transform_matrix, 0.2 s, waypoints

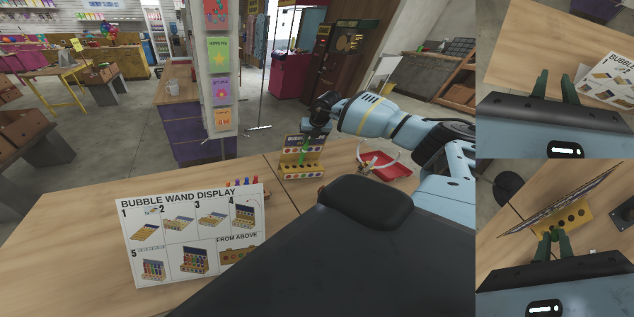R 451 -641 223, 22 -21 -95, -69 -72 0, 16. L 429 318 359, 59 -16 -79, -26 -97 1, 27. Base. Head -33 41. Camera 124 -46 638, 63 -41 -66, -55 -84 0
right matrix: 0.688 -0.693 0.217 0.451 -0.659 -0.721 -0.213 -0.641 0.304 0.003 -0.953 0.223; gripper: 0.016
left matrix: 0.766 -0.258 0.589 0.429 -0.201 -0.966 -0.162 0.318 0.611 0.005 -0.792 0.359; gripper: 0.027
base: 0.000 0.000 0.000
head: -0.577 0.716

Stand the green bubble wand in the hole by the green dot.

right matrix: 0.688 -0.692 0.220 0.448 -0.657 -0.722 -0.216 -0.659 0.308 0.004 -0.951 0.217; gripper: 0.000
left matrix: 0.766 -0.258 0.589 0.429 -0.201 -0.966 -0.161 0.318 0.611 0.005 -0.792 0.359
